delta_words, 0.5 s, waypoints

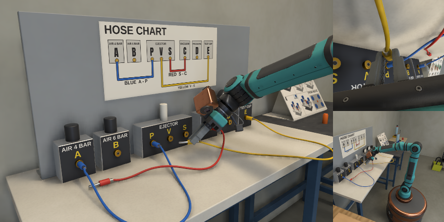R 84 288 835, -70 71 -8, 11 -1 -99, 14. Camera 350, -1 22 98, 100 2 0

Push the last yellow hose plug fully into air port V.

R left 21 up 11 near 15 tipaway 1 cw 36 close 14
